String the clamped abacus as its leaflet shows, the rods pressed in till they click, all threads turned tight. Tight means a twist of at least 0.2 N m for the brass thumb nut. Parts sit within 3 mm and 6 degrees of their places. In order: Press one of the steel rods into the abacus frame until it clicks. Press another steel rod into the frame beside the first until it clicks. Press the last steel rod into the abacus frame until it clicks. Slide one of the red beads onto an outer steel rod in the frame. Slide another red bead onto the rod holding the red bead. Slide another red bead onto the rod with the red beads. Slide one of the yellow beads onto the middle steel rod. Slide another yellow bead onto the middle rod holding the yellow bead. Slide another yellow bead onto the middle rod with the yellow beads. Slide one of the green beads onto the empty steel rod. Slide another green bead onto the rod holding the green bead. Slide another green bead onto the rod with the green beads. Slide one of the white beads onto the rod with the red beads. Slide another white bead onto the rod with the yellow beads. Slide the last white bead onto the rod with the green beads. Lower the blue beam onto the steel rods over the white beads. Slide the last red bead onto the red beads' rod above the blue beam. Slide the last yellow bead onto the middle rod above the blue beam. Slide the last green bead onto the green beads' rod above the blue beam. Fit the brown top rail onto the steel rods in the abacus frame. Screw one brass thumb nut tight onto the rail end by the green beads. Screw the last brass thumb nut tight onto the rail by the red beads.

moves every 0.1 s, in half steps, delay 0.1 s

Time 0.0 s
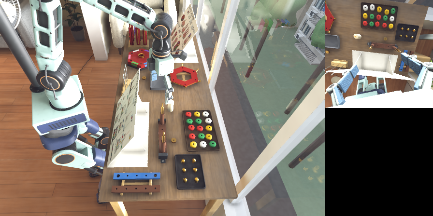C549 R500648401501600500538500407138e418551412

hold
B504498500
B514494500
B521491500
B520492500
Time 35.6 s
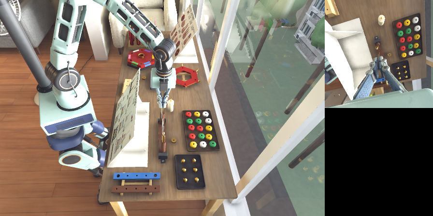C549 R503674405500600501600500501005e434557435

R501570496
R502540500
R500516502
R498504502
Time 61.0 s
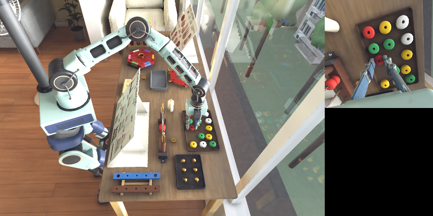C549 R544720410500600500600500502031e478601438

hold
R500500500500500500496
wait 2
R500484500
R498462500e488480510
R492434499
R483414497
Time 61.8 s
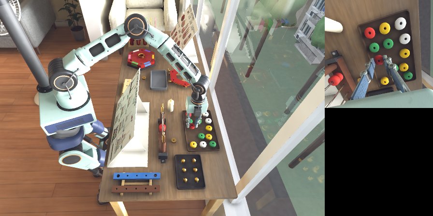C549 R544712410501600500600499502031e475596439

R468408493
R454408492
R442418492e442432504
R433424488e436434503
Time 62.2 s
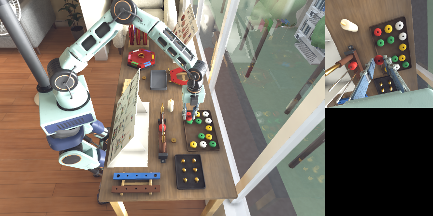C549 R534693408501600500600499502031e464580439

R423432487e431434498
R418438486e428436493
R416446486500500502500e425438487
R414452487e424444483
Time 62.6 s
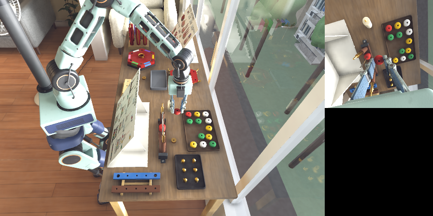C549 R519681406501600501600499502031e452569439

R429466488
R450478491
R473488495
R487494498
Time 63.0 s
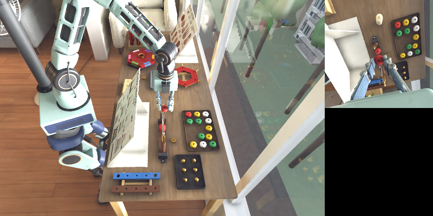C549 R504674404501600501600499502031e436558434

R496498499
hold
hold
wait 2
R500514500
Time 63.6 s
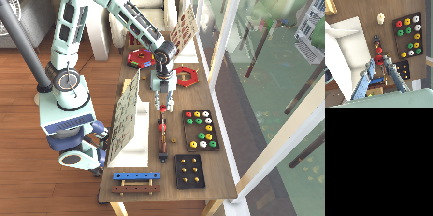C549 R503673404500600501600500502031e436558434

R500526500500502500500
R500526500
R500524500
R500538500
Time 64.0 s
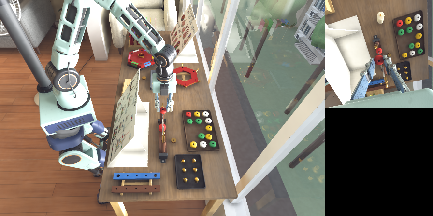C549 R504678404500600501600500501031e439559435

R500556500
R500576500e545528512
R498588500e553536511
R498588500e552538505
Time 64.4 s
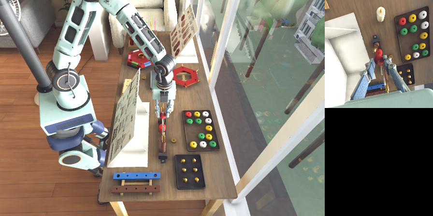C549 R504692404500600501600500501031e449566437

R500574500e544532498
R500546500e528520497
R500520500502500498511e512508498
Re502502500
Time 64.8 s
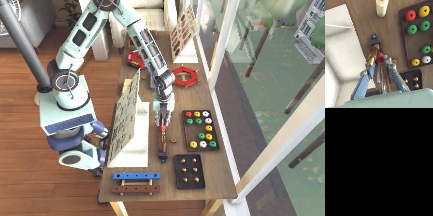C549 R504705404500600501600500501031e455571437

R500500500500500500500
hold
hold
hold
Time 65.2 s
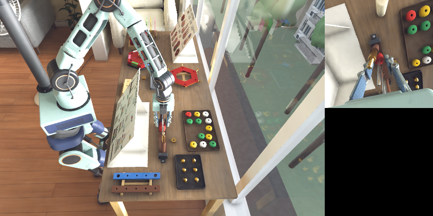C549 R504706404501600501600499501042e456571437

R500480500
R500456500
R500426500
R502404502
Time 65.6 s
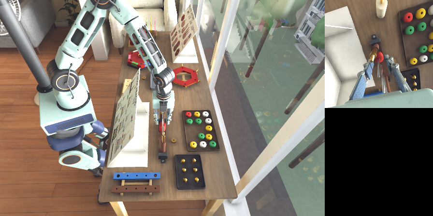C549 R504697404501600501600499501042e450566437

R504396501500504500500
R512404500500510500500e453472500
R539440503500520502500
R568478508498528502500
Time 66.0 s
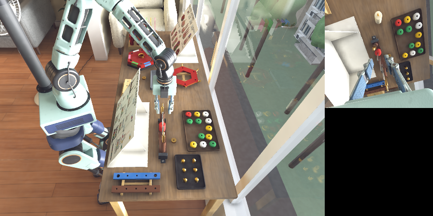C549 R506678404502600501600499495042e440560436

R587514507498534502500
R593536508500536500500
R592548506500538500500e581574520
R590554506500540498500e578580517
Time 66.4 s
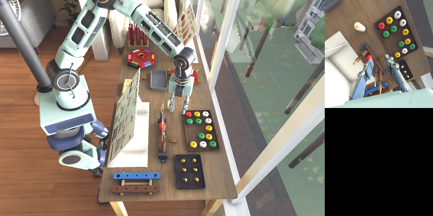C549 R527683405500600500594501466042e458575442

R587556509500538498500e568578508
R585556507500538498500e565582501
R584558505500538498500e562584493
R585560507502538498500e556586486
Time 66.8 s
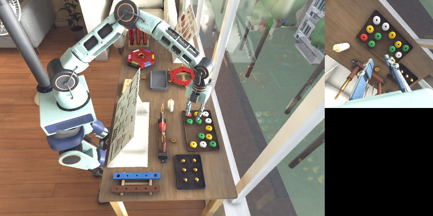C549 R546695407499600500580501440042e473594442

R585562507501538496500e553592480
R582564506499538496500
R570554506500532498500
R556542504502524498500
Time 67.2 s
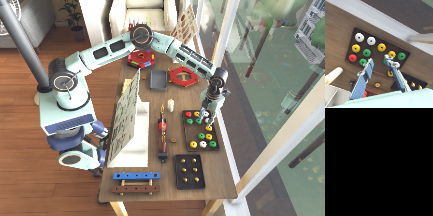C549 R563708408499600500561500421042e484614436

R533526502502514498500
R514512501500508498500
R506502501
hold
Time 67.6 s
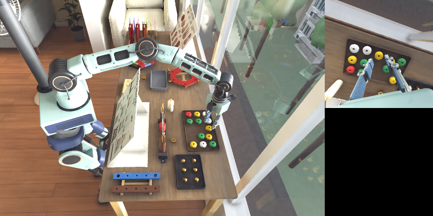C549 R568711408499600500555500417042e486621432

hold
hold
hold
R500514500
R502528500
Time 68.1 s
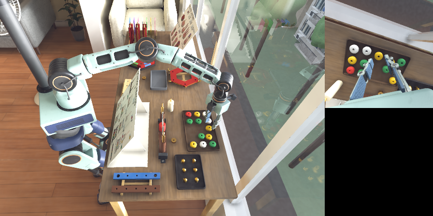C549 R568711408500600500555500417042e486621432

R502538498
R502540498
R500532498
R500516500
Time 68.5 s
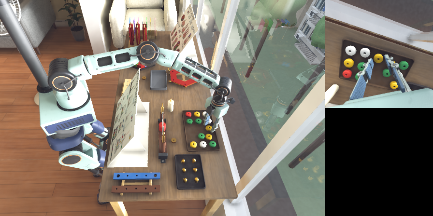C549 R568720408500600500555500417042e487626431

hold
hold
R500500500502500500477
hold
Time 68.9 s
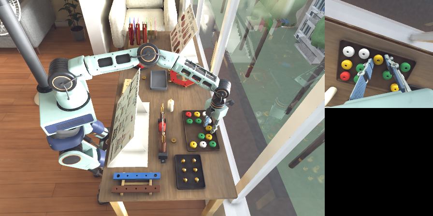C549 R568721408500600500555500417042e487626431

hold
hold
hold
hold
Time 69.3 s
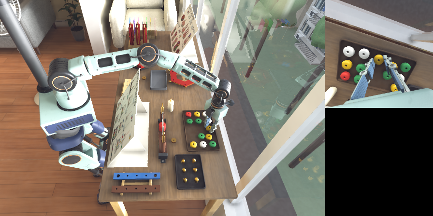C549 R568721408500600501555500417032e487626431

hold
hold
R500482500
R500462500500498500500
R494434499500488500500
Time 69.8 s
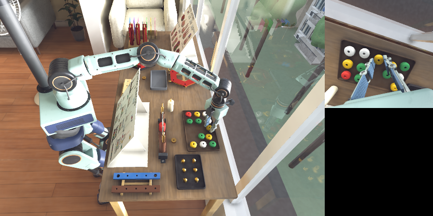C549 R568718408500600500555500417032e487625431

R483414497500478500500e481438520
R466408492500472500500
R451416486498466500500
R436428481498464500500
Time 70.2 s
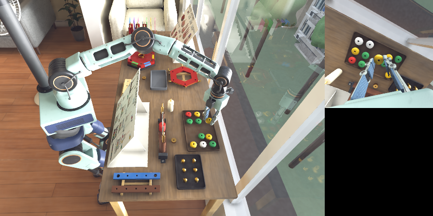C549 R563700407501600501569500428032e483611435

R424434481500464502500
R415442479500464502500
R415452477498466502500e445424512
R408458476498464502500e442426506
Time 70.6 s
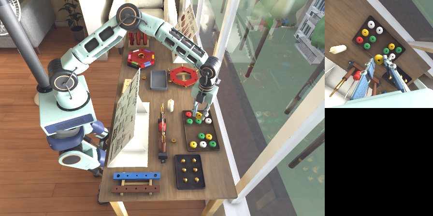C549 R543686402502600501588499452032e469586439

R409462478500464502500e440430496
R406466474500464502500
R406470474498466502500
R404472474498464502500
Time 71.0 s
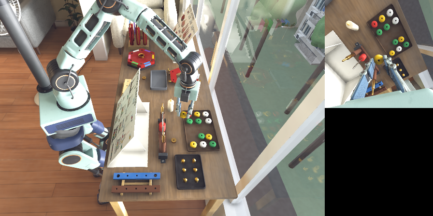C549 R522678397502600501598499478032e454569437

R411476477500466502500
R427484478500474502500e446460481
R447488485498482502500
R470494493498488502500
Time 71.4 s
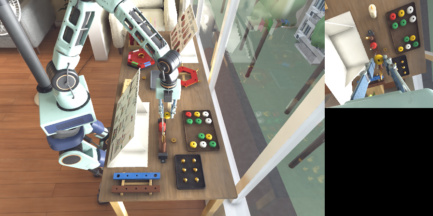C549 R506675393502600502600499497032e443561432

R487498496
hold
hold
hold
hold
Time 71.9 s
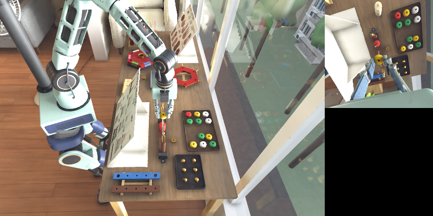C549 R504674392501600501600499501032e440559431

hold
R500510500
R500522500
R500526500
R500524500
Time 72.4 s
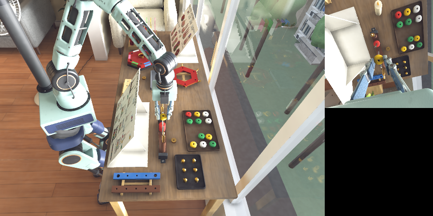C549 R504678392500600501600500501032e441560431

R500530502
R500542502
R500562500e538524507
R500582500e550534505
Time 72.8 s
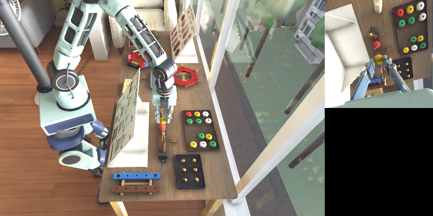C549 R504688393500600501600500501032e448564432

R500590500e553538499
R500586500e550538493
R500578500e545536492
R500564500e537530491
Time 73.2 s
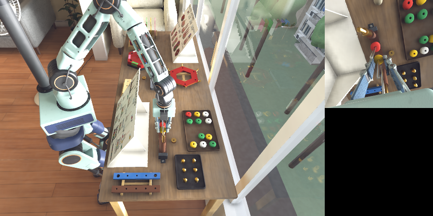C549 R504705393500600501600500501032e457571432

R498540502
R498518500500500500510
R500504500
hold
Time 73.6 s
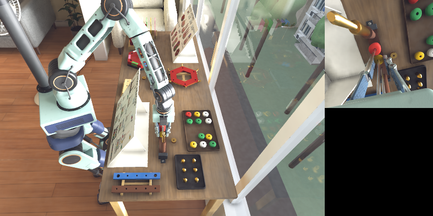C549 R504712393500600501600500501042e463576430

hold
hold
hold
R500484500
R500462500
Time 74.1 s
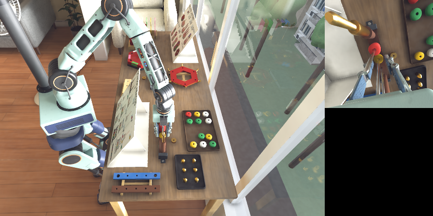C549 R504711393500600501600500501042e462575431

R500434500
R500412500
R502402500e441458511
R502398500e441462509
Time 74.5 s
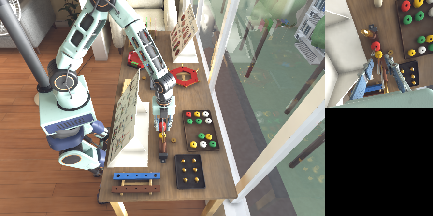C549 R504696393501600501600499501042e454568431

R506406499500506500500e450468505
R516414497500514500500
R537454491500520502500
R560494485500526502500
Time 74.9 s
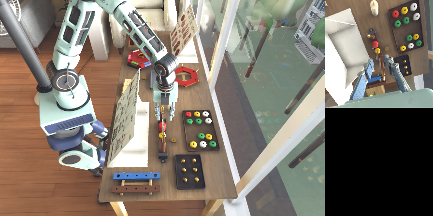C549 R506677392501600501600499494042e443561432

R572528483500532502500
R576548482500534500500
R572558483500534498500
R570564481498536498500e574574503
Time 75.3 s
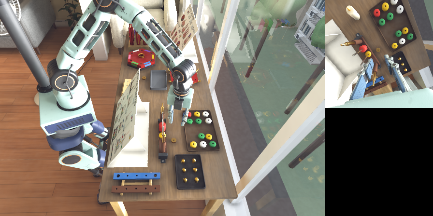C549 R522683388500600501596500470042e457571433

R564566485500534498500e567576500
R562570485500536498500
R558572486500536498500
R554574486500534498500
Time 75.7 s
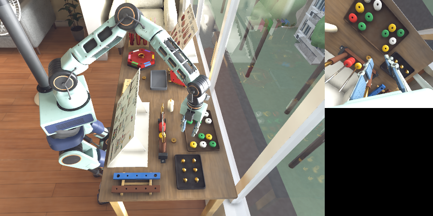C549 R536698385500600501584501446042e472588433

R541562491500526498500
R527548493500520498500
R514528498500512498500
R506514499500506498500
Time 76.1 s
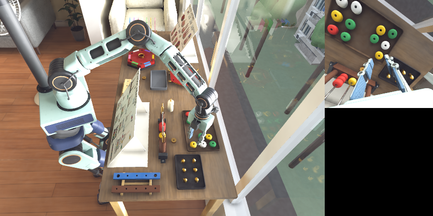C549 R544710383499600501572501431042e481601429

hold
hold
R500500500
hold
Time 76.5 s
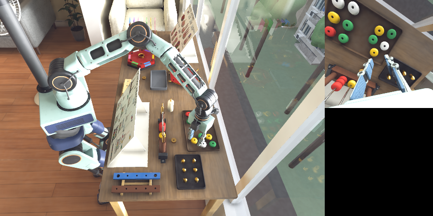C549 R544711383500600500571500430042e481602429

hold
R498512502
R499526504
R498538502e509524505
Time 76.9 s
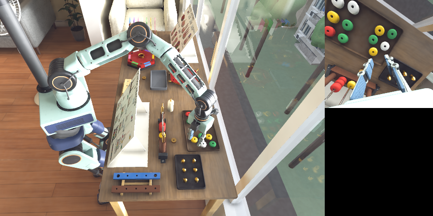C549 R544714383500600501571500430042e482604429

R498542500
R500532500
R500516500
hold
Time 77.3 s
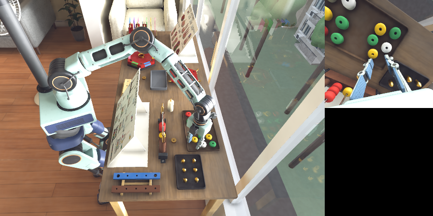C549 R544720383500600501571500430042e483608429

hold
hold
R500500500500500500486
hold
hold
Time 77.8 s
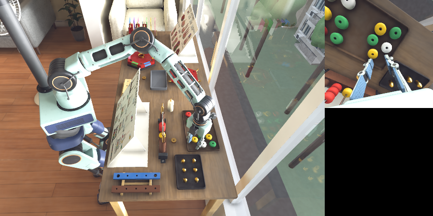C549 R544720383500600500571500430034e483608429

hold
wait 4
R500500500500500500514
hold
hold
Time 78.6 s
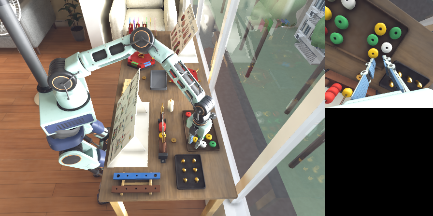C549 R544720383500600500571500430033e483608429

hold
R500492500
R500478500
R500466500
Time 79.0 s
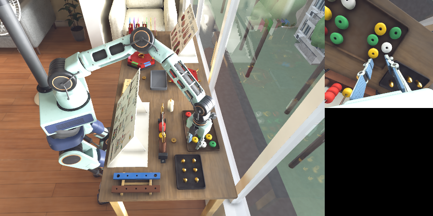C549 R544720383500600500571500430042e483607429

R500460500
R500466500
R500480500
R500494500
